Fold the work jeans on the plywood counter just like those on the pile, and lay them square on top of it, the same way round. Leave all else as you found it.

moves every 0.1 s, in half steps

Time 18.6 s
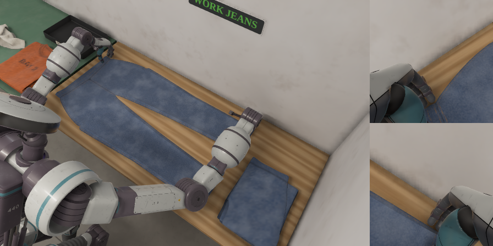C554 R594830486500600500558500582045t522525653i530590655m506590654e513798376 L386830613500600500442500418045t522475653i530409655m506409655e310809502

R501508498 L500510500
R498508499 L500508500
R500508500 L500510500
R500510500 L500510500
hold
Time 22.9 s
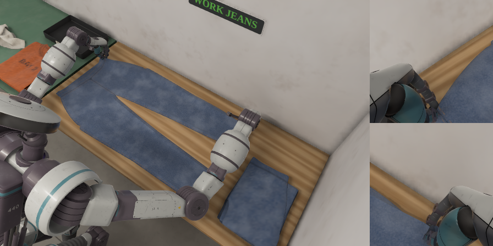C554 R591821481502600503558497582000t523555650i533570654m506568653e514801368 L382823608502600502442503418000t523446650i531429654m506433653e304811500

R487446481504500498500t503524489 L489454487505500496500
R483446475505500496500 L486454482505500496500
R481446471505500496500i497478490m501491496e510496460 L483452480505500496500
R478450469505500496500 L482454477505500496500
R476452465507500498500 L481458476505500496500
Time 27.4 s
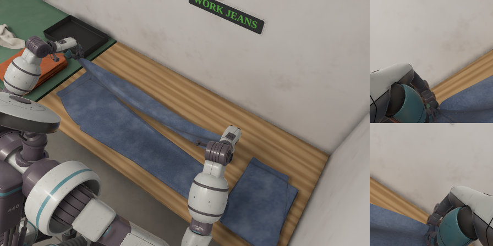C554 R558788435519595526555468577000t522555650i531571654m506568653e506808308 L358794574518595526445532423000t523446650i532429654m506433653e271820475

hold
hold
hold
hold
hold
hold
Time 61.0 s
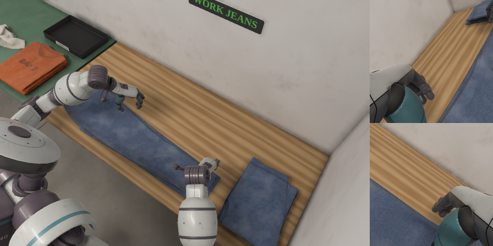C554 R530817406500600500558500581119t521486651i530630653m505630654e511796274 L439797488500600500406500467060t521482653i529402655m506401654e320805487

hold
hold
Le481470516
Le465444527
Le462434529
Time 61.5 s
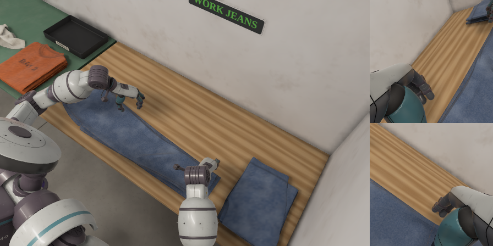C554 R530817406500600500558500581119t521486651i530630653m505630654e511796274 L440797488499600500406499467060t521482653i529402655m506401654e317800489

Le464434526
Le465434524
Le467436521
L499498502e471438519
Le475440517
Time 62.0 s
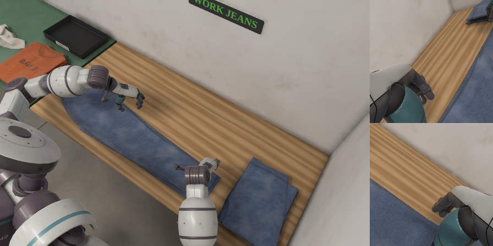C554 R530817406500600500558500581119t521486651i530630653m505630654e511796274 L440797488499600500406499467060t521482653i529402655m506401654e309783496

Le478442513
Le479444512
Le483452510
hold
hold
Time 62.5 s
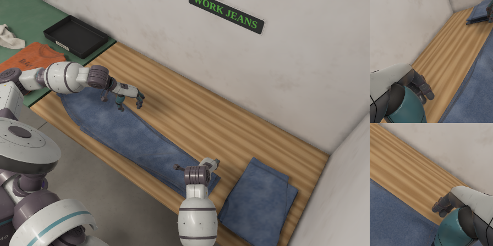C554 R530817406500600500558500581119t521486651i530630653m505630654e511796274 L440797488500600500406500467060t521482653i529402655m506401654e305771498

hold
R500496497500494500500t500505502i500498501m501497501 L513500492500502500500t500498500i500502500m500501500
R498494493501488498500t500508502i500495502m501494501 L526500482500506500500
R497492490503482500500t500511501i500492501m500491500 L533500475499508502500t500491499i500506499m500503499
R497494490503480500500t500511501i500490501m500489500 L537500473499508502500t500499500i500501500m500502500e546506509
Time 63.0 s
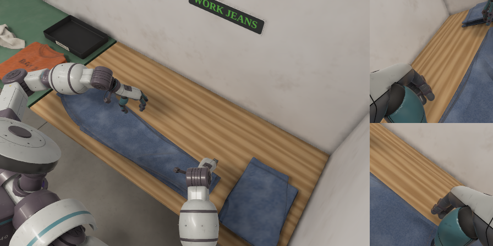C554 R530815405501600501550498587107t521494653i530622656m506623654e511795272 L445797484499600499404499471052t521477653i529406654m506403654e310773499

R497492490503478500500t500509500i500492499m500489500 L540500470499510502500t500495500i500504500m500502500
R495492489503478500500m500489500 L542502469499510502500t500503501i500498501
R495490486503476500500t500495499i500496499m500489500 L545502466499512502500i500498500
R496490485503474500500t500487498i500493500m500489500 L549500464500512500500
R495490484503472500500i500490500m500489500 L550500462500512500500
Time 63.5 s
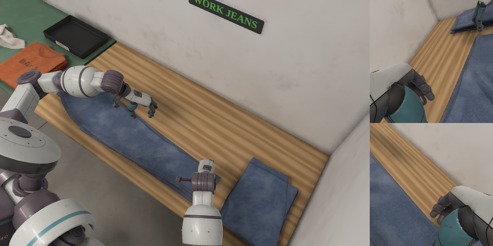C554 R528813401502600504529496596095t521493654i530611655m506605655e511790265 L457797475498600499402498481054t521479654i529404655m506404654e325776501

R495492484503472500500i500489500m500489500 L553502462499512502500
R495494484503470500500i500489500m500495500 L554504460499514502500
R494494481503470500500i500490500m500496500 L558504458499514502500
R493496480504470501500t500510502i500497500 L559504457499514502500e572504496
R494500478503468500500t500501500i500499500 L560502455499514502500
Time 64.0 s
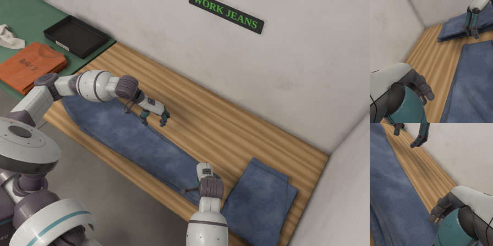C554 R526811397502600507502493600082t521495654i530598655m506597655e510784259 L472798464495600498400495493055t521479654i529404655m506404654e344779501

R495502479503468500500t500503500i500498500m500499500 L560504455499514502500
R495506479503468500500t500503499 L561506453499516502500
R494510481503468500500t500508500 L561506453499516502500
R495512484503468500500t500510500 L563506452499516502500
R496514485503468500500t500510500 L564506453497516500500
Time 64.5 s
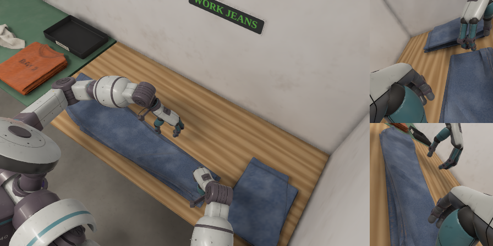C554 R525813392502599510472491595072t521503654i530596655m506596655e509782255 L488799452493600498401493508055t521479654i529404655m506404654e364781497

R496516485503468500500t500510500 L564508453497516500500e571500480
R497518488503468500500t500510500 L564510453499514502500e571498478
R497518490503468500500t500510500 L564510450499514502500e572500473
R500518493503470500500t500502500i500497500m500498500 L564512450499516502500e568502471
R499518494501472498500t501515499i500489499m500494499 L563516452499516502500e567502470
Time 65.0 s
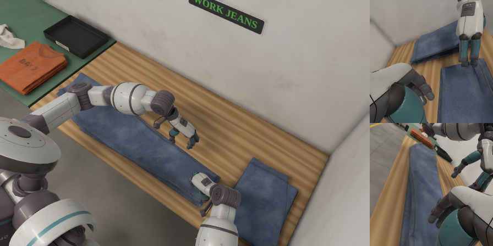C554 R524818389499599513445488583059t521515654i530595655m506595655e509786257 L505802439490599497403491522055t521479654i529404655m506404654e384781490

R499518494501472498500t500501500i500501500m499500500 L561514453497516500500
R498516496501474498500t500503500i500503500m500502500 L560514455498514499500
R500516497501476498500t499499499m500503500 L559516457500514500500
R501516498501476498500t500501500 L556520457499514502500
R501514498503478500500 L555522459497514500500
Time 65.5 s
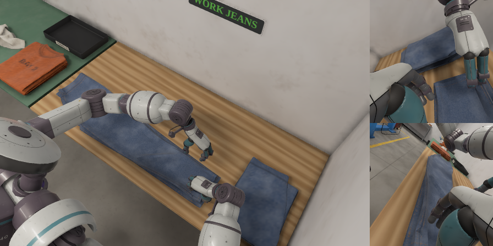C554 R524823388498599515427488567054t521521653i530595655m506595654e510790262 L521807427487599497407489536055t521479654i529404655m506404654e401781481

R501512498502480501500 L554524460498514499500
R500512500500482500500 L551526461500514500500
R500510500501484498500 L547528463499514502500e547496463
R500510500 L543530465499512502500
R500508500 L540532470500510500500
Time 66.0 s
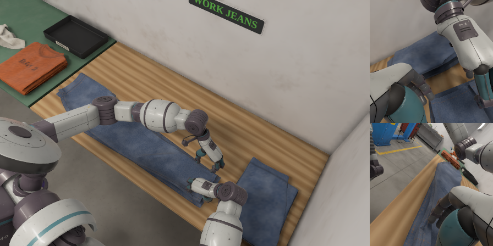C554 R524825388496599516419487558054t522521654i530595655m506595654e510793266 L534814417485599498413488547055t521479654i529404655m506404654e415781470

R500506500 L535536473498510499500
R500506500 L531538478498510499500
R500508500 L523540482500510500500
R500508500 L518540486500510500500
R500506500 L513538492500508500500
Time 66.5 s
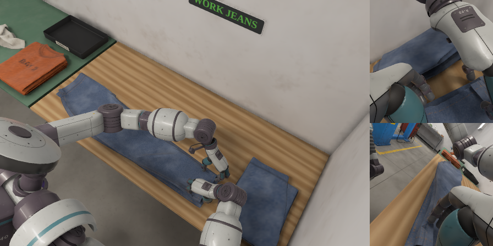C554 R524827388496599516419487558054t522521654i530595655m506595654e510794266 L540824412485599498417488555055t521479654i529404655m506404654e421784461

R500508500 L506534495500506500500
R500510500 L501526498500504500500
R498512499 L500520500
R498514499 L500514500
R500514500 L500514500
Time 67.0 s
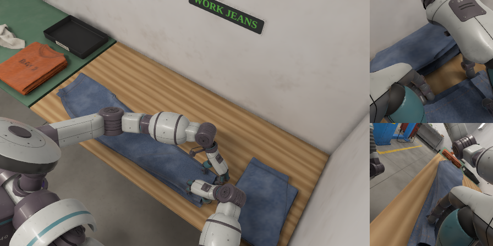C554 R524830388496599516419487558054t521521654i530595655m506595654e509795266 L541830412484599499419488557055t521479654i529404655m506404654e422787459

R500514500 L500514500
R500514500e502498501 L500514500
Rt500499500 L499514502i501500500m500499501
Lm500498502
hold
R502512501t501498500
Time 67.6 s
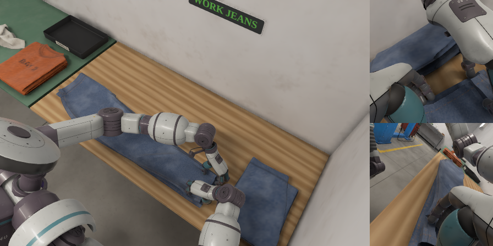C554 R524831388497599515419489558054t521521653i530595655m506595654e509794266 L541831411486599498419489557054t521479654i530405655m506405654e422788459

Rt501501500i500498500m500499500 Lt500498500i500501500m500499502
R500508503t501504500i500497500 L498512503t500495499i500502500m500500501
R498506506501498506500t501514499i500491499m500496500 L496510505502500507500t501486498i500508499m500503500
R495506506502498507500t502526495i500484497m500492498 L495508504t502475495i500516497m500507499
R496506505504500505500t503534491i499478495m500488497 L495508504502500507500t503467491i499522495m500512498
R496504502504500505500t503528491i499481495m500488497 L494508505502500507500t502473491i499519495m500511498
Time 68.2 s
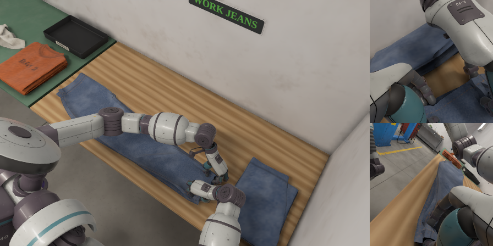C554 R523832389495599516419486557020t522544649i530580652m506587652e509795267 L540831412484599500419487557019t523456649i530420652m506413652e422787459

R495500504504500505500t502515496m500491499 L494506505502500507500t501484495i500512497m500509499e504486501
Rt501503500i500494499 L496504505504500505500t500497500i500505500m500506500
R498500503503500502500t500497502i500497500m500498501 L496502505504500505500t499501502i500503501m500503501
R496502502502500504500t500492504i501500502m500500502 L495502504t499504503i500502501
R495500504502500504500t499488505i501503502m500501502 L495502504502500504500t499505503i500501501m500501502
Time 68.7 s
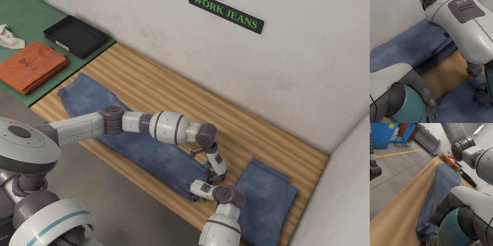C554 R522832390491598519420482557006t522550649i529575652m506579652e508796267 L539831413480598502420483557003t523448648i529427652m506422652e423785459

R495500504 L495502504502500504500t499506503i500499501
R495502504503500502500t500495502i500500501m500499501 L495502504502500504500t499503502i500500501
R498502503502500504500t500501500i500498500m500497500 L495504504502500504500t499502501m500501501
R498504503502500504500t501504499i500495499m500496499 L495504504502500504500t500499500i500501500m500501501
R495504504502500504500t502512496i500491497m500494498 L495504504504500505500t501492498i500506499m500504500
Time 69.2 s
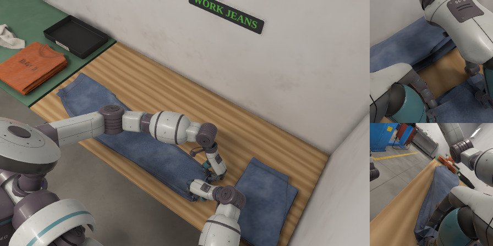C554 R521831390489597521420479556012t521544652i530575654m506577654e508797267 L538831414478597504420479557006t522453651i529428653m506424653e423784459

R495502504502500504500t502520493i499487495m500493497 Lt501487496i500509497m500505499
Rt503525490i499484494m500491497 L496504502502498504500t502478491i500515494m500508497
R498500503502500501500t502516494i499489496m500495499 L498502503t502477490i500517493m500508497
R499500502502500501500t502510497i500492498m500498500 L498502503500500503500t502477489m500507497
Rt501506499i500494499
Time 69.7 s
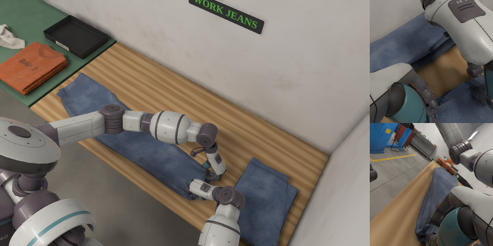C554 R520831391487597522421476556001t522550650i529572653m506572652e507798267 L537832415475597505420476556000t523447650i531430653m506432651e424783459

L500500500t503477490i498518493m500505499
Rt501507498i500493498 Li498519493
Rt501508498i500492498m501497500 Lt503476489
Rt501508497 Lt504475489i500520492m500506498
Li500521492
Rt501509497i500491497m500497499
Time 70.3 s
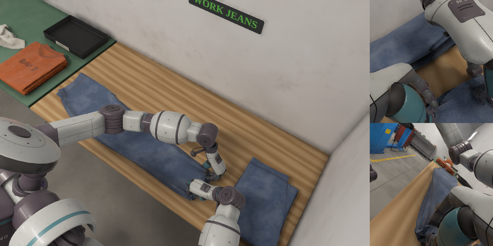C554 R520831391486597522421476556001t522550651i530571654m506571653e507798267 L537831414475597505421476556000t523447651i532430654m506434652e424783459

Rt501510497 Lt503474488i497521491m501506497
Li496521491
R500500500m500497499 L500500500t503473488
R499492502 L499490502
R499482502498500499500 L496478502500500497500m500506498
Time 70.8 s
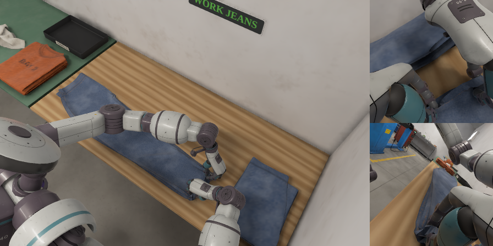C554 R520830391486597522421476556001t522550651i530571654m506571653e508798267 L537830415475597505421476556000t522447651i530430654m506434652e424783459

R496468502498500496500 L495468504498500496500t504473487i499523490
R493460502496500495500m500497499 L495462504496500495500m500507497
R494456505496500495500 L494458505m501507497
R494458505 L492458504497500498500
R491458506497500498500 L491458506495500496500
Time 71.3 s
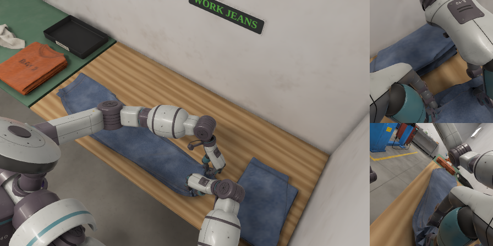C554 R518820392490598520420480557001t522550652i530571654m506571653e510794268 L535820415479598503420481556000t521447651i529430654m506434652e422781463

R492460507498500496500 L491462506496500495500
R494476505 L494474505
R497492500
hold
hold
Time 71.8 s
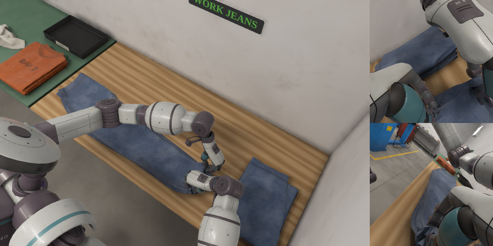C554 R518816393492598519420482557001t522550652i530571654m506571653e511793269 L534815416480598502419483557000t521447651i529430654m506434652e420780465

hold
hold
R504516498 L504516498502500501500
R509534494502500504500 L509534494502500504500e511502488
R510544493 L510546493504500505500e512504487
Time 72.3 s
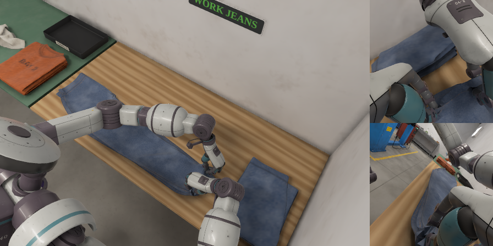C554 R519820392490598520420480557001t522550652i530571654m506571653e510794269 L535820416478598502420481556000t521447651i529430654m506434652e421780464

R509542494502500504500 L509542494504500505500
R505538496502500504500e492508491 L506538495
R502534497503500502500 L504534498503500502500
R502528497503500502500m500497499 L501530498503500502500
R501522498 L501524498
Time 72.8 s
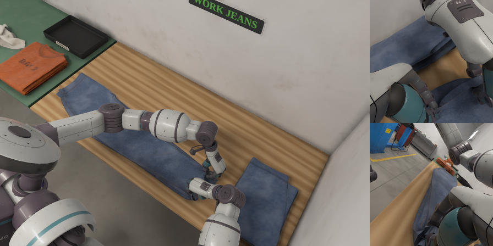C554 R520829391487597522421477556000t522550652i530571654m506570654e508797267 L536829415475597505420477556000t521447651i529430654m506434652e423782460

R500512500 L503512500502500501500t503482492i500517493m500503498
L503504500t501496499i501507498m500499501
L504498498t500511502i501497500m500492502
L505498496t500509502i500499500m500495502
R500502500 L505496496t500513502i500495500m500492502
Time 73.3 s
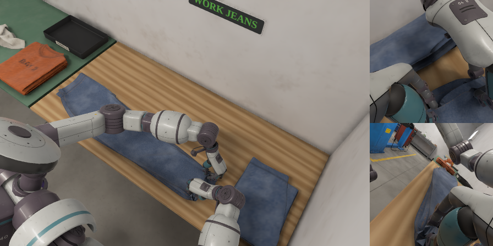C554 R520830391487597522421477556000t522550652i530571654m506570654e508797267 L537830414475597506421476556006t521455653i530428654m506428654e424782459

L505496496t500505501i500498500m500498501
L505494496t500505500i500495500m500496500
L505492496t500501500i500499500m500499500
L505492496t500504500i500496500m500496500
L505492496t500501500i500499500m500499500
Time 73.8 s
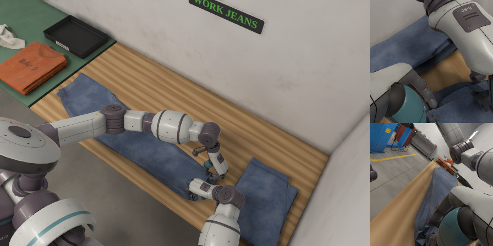C554 R520830391487597522421477556000t522550652i530571654m506570654e508797267 L539828413475597506421476556017t521461653i530424654m506423655e426781458

L505494496t500504500i500495500m500496500
L506494495t500501500i500499500m500499500
L506496495t500504500i500496500m500495500e508486499
L505496496t500501500i500499500m500499500e508480503
L505498496t500505500i500495500m500496500e504480505
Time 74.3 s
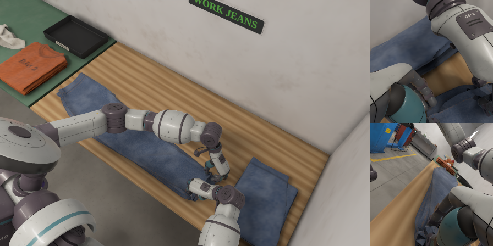C554 R520830391487597522421477556000t522550652i530571654m506570654e508797267 L540827412475597506421476556025t521464653i530420654m506419655e427778457

L505500496t500501500i500499500m500499500e508482503
L505502496t500505500i500496500m500496500e506484502
L507500498t500501500i500499500m500499500e506482502
L505500496t500505500i500496500m500496500e506482502
Lt500507500i500493500m500493500e505484504
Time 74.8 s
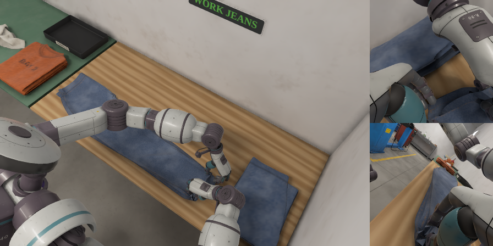C554 R520830391487597522421477556000t522550652i530571654m506570654e508798267 L542827411475597506421476556034t521469653i530415654m506415655e429774458

Lt501510500i500490500m500490500
Lt501511500i500489500m500489500
L500502500t500510500i500491500m500491500
Lm500494500
Lt500503500
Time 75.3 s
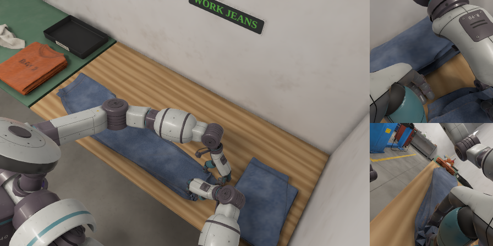C554 R520830391487597522421477556000t522550652i530571654m506570654e508798267 L542827411475597506421476556061t521483653i530402654m506401655e429773459

hold
Lt500495500i500502500m500503500
L494502501496500495500t500498500i499500500m500501500
L489504502493500490500t500490499i500506500m500503499
L484504505491500488500t500499500i500501500m500502500
L484502505491500488500t500499500i500501500m500501500
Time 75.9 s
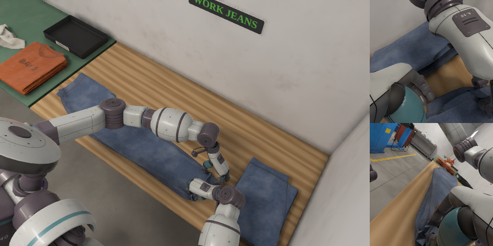C554 R520830391487597522421477556000t522550652i530571654m506570654e508798267 L540828411481598502419483557052t521476653i530405654m506404654e424776462

L485504504491500488500t501489498i500507499m500506499
L487506501491500488500t500501500i500501500m500501500
L492508501t500495500i500504500m500502500
L496508499497500498500t499507501i500497501m500498501
L500508500m500499500
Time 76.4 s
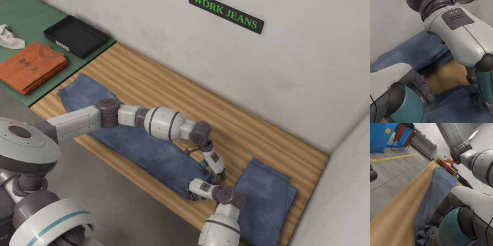C554 R520830391487597522421477556000t522550652i530571654m506570654e508798267 L538829411488599496418493557047t521474653i530408654m506406654e418782467

L500510500i500498500
L500510500t500502500
L500510500
hold
Lt500498500i500501500m500501500
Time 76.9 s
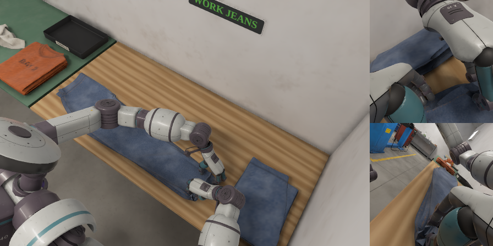C554 R520830391487597522421477556000t522550652i530571654m506570654e508798267 L538831411488599496418493557052t521478653i530406654m506406654e417783466

L498504503t501495500i500503500
L495504504t501484498i500509499m500505499
L495504504502500501500t502473494i500517497m500509498
L495504504t503467490i500522494m500512497
L496502502500500503500t503474491i499519495m500512498
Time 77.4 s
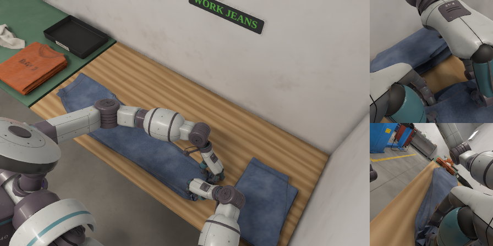C554 R520830391487597522421477556000t522550652i530571654m506570654e508798267 L536832412488599496418492557007t524448646i530426650m506416652e417783467

L496500502t501485495m500509498
L496498502502500501500t500495500i500506500m500506500
L496500505502500501500t500496500m500504500
L495500504t500499501i500505500m500503501
L496500502502500501500t500500502m500503501
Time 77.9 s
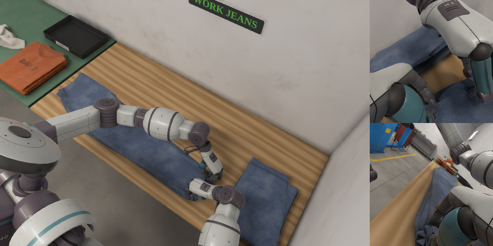C554 R520830391487597522421477556000t522550652i530571654m506570654e508798267 L535831413487599497419491557001t523447648i530427652m506423652e416783468

L496500502t499503502i500503500m500502501
L496502502500500503500t500501501i500504499m500503500
L495502504502500504500
L495502504502500504500t500497499i500504499m500503500e502488504
L495502504502500504500t501487495i500511496m500506498
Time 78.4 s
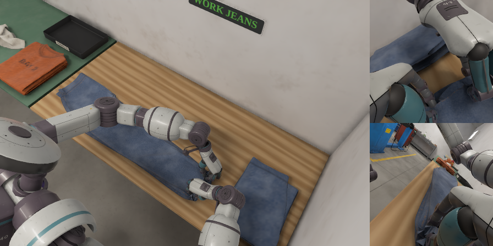C554 R520830391487597522421477556000t522550652i530571654m506570654e508798267 L534832414484599499419488557001t523449649i530429652m506426653e416781468

L496502505502500504500t502479491i500516494m501508497
L498502503t503479491i499516494
L499500502502500501500t503479491i499517494m501506498
Lt503478490i499518493m500506498
Li500519493m500507498
Lt503477490
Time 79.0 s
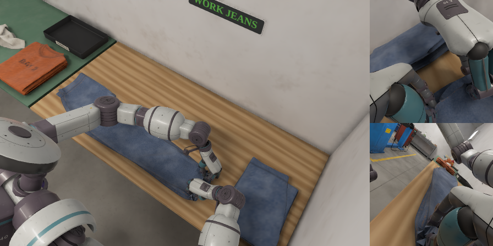C554 R520830391487597522421477556000t522550652i530571654m506570654e508798267 L534831414483599500419486557000t523447650i530429653m506431652e417780468

Li499520492
Lt503476490m500507498
Lt503476489
Li499521491
Lt504475489m501508497
R500500500
R499494502498500496500 L500492500504500505500
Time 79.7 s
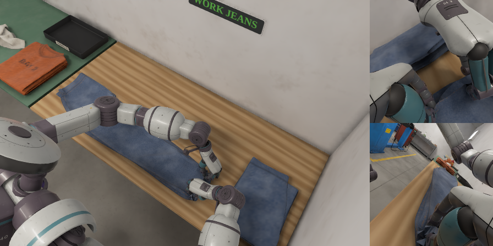C554 R520830391487597522421477556000t522550652i530571654m506570654e508798267 L534831414483599500419486557000t521446650i527429654m506431653e417780468

R499488502495500494500 L500480500506500509500i502522491
R497474500495500494500t501511496 L500466500t505475488
R496464502496500495500 L498460503500500500500
R494454505498500496500 L494452505498500496500i497522491m500508496
R490450507498500496500 L490450507496500495500
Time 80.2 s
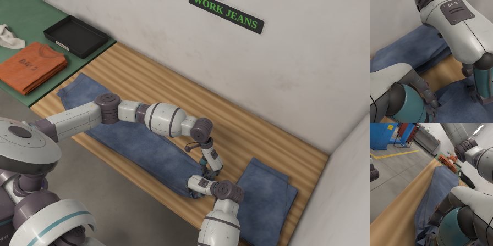C554 R519823392492598518420483557000t522550652i530571654m506570654e510795268 L533823415480598502419483557000t522446650i532430654m506432653e418775469

R490448507496500495500 L488450509496500495500m500508496
R488450509496500495500 L487452508496500495500t504474488i499522491e485482521
R486452512496500495500 L485452511495500496500m501508496e483480523
R483454513 L485454511495500496500
R490472507498500499500 L490472507i498522490m501509496
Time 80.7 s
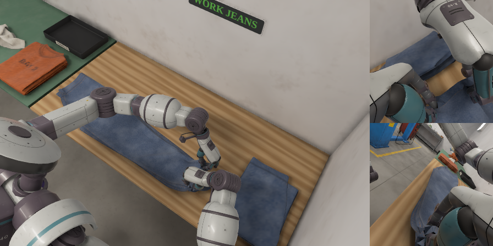C554 R516810394496599516419488557000t522550652i530571654m506570654e513791272 L529810417485599498419489557000t521446651i531430654m506432653e414771475

R496488502 L496490502
R500500500 Lt505473487i499523490
hold
hold
hold
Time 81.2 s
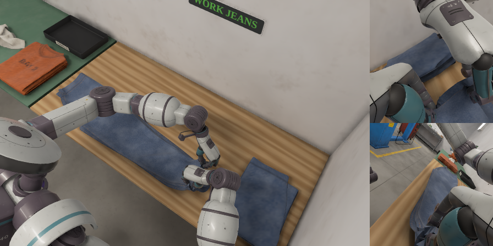C554 R515809395496599515419488558000t522550652i530571654m506570654e514791272 L529809417485599498419489557000t519448651i524430654m506432653e413771475

hold
R497498500
hold
R500500500
hold
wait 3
